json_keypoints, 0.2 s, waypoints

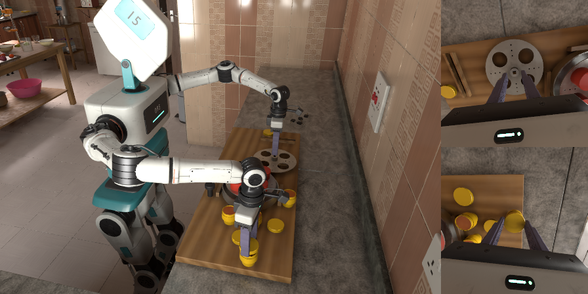R 564 -350 103, 0 0 -100, -15 -99 0, 57. L 583 211 97, 0 0 -100, 2 -100 0, 39. Base. Camera 652 -1007 832, -22 83 -51, 97 24 -1
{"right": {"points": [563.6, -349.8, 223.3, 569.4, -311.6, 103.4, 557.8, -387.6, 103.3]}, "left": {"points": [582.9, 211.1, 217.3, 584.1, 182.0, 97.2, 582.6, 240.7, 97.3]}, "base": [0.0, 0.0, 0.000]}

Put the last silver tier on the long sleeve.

{"right": {"points": [563.6, -349.9, 223.6, 568.7, -316.4, 103.6, 558.7, -382.7, 103.5]}, "left": {"points": [583.4, 210.8, 197.0, 584.6, 181.6, 76.9, 583.1, 240.3, 77.0]}, "base": [-0.1, 0.0, 0.000]}
